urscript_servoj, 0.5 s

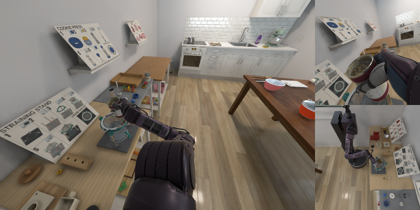R joints -20 38 35 128 3 -62 109, 409 -488 1074, 88 -5 -47, 1 -99 13, 69, tips 11 -1 105, 17 82 106, 2 80 105, -11 80 102, -23 77 91. Torso joints 743. Base. Head -77 40. Camera 69 -87 1473, 17 -74 -65, -98 -22 0
servoj([-0.3576, 0.6634, 0.6083, 2.2277, 0.0479, -1.0905, 1.8952])
rq_move(37)
set_thumb([0.011, -0.001, 0.105])
set_index([0.017, 0.082, 0.106])
set_middle([0.002, 0.080, 0.105])
set_ring([-0.011, 0.080, 0.102])
set_little([-0.023, 0.077, 0.091])
set_torso([0.743])
set_base([0.000, 0.000, 0.0000])
set_head([-1.3491, 0.7006])

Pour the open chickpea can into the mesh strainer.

servoj([-0.3573, 0.6669, 0.6073, 2.2311, 0.0459, -1.0982, 1.8933])
rq_move(84)
set_thumb([0.013, 0.026, 0.105])
set_index([0.017, 0.069, 0.108])
set_middle([0.003, 0.070, 0.104])
set_ring([-0.011, 0.076, 0.102])
set_base([0.000, 0.000, -0.0003])
